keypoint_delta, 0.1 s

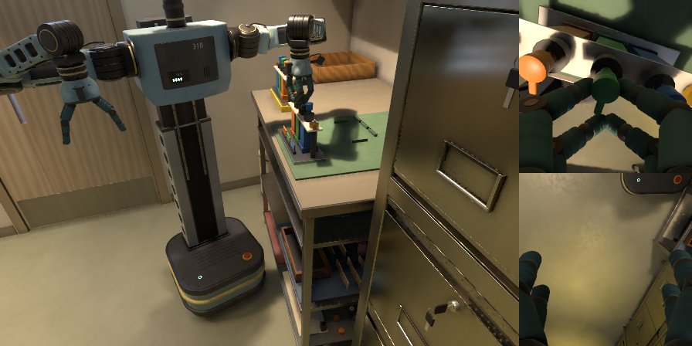R -443 309 756, 0 100 0, 88 0 48, 112, tips 19 -66 131, 19 66 131, -19 66 131, -19 -66 131. L 112 354 1046, -1 100 2, 42 2 -91, 14, tips 18 15 130, 19 -15 130, -19 -5 127, -19 6 127. Base. Camera 1402, -3 52 85, 100 6 0

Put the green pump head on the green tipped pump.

R501500499499500501499500501 L500507500493499512504500487t500482492i500528485m500516490r500485492 B500500500
